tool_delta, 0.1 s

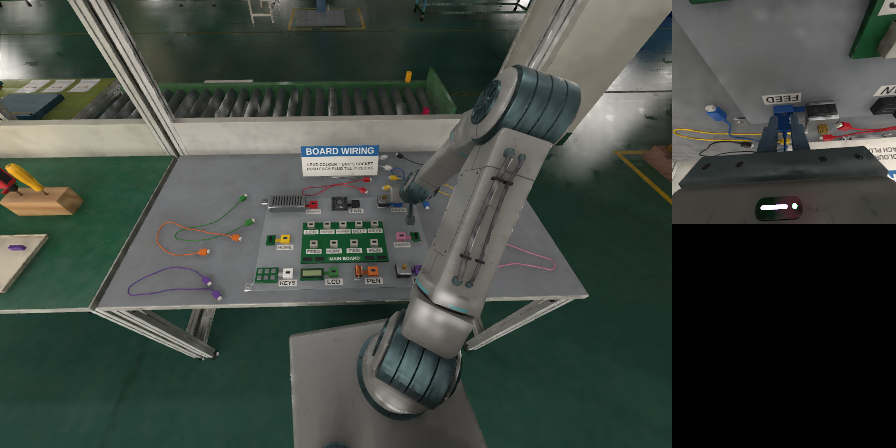R 226 673 624, 0 84 54, -100 1 -2, 16. Base. Camera 709, 0 79 61, 100 0 0

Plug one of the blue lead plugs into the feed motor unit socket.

R501501501499501501511 B500500500
